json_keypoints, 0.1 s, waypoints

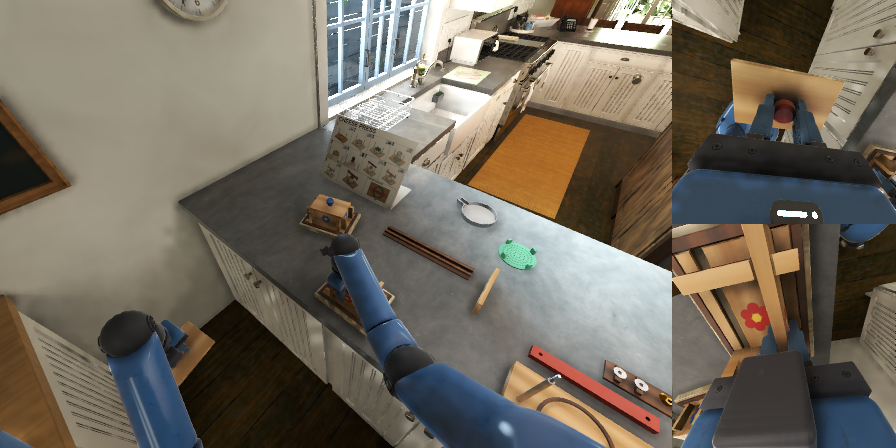R 578 -22 52, 0 0 -100, -77 64 0, 16. L 360 378 144, 20 11 -97, 85 -51 11, 29. Base. Head 0 45. Camera 110 0 829, 71 0 -71, 0 -100 0
{"right": {"points": [578.1, -21.9, 172.4, 591.8, -33.1, 52.4, 564.4, -10.3, 52.4]}, "left": {"points": [335.9, 364.6, 261.2, 380.4, 365.5, 147.1, 338.8, 390.5, 141.5]}, "base": [0.0, 0.0, 0.000], "head": [0.001, 0.785]}

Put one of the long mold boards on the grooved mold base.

{"right": {"points": [577.5, -21.8, 171.1, 598.1, -38.6, 51.0, 556.7, -4.6, 51.2]}, "left": {"points": [336.9, 364.5, 260.8, 369.0, 372.9, 145.1, 352.0, 383.2, 142.9]}, "base": [-0.1, -0.2, 0.001], "head": [0.012, 0.784]}
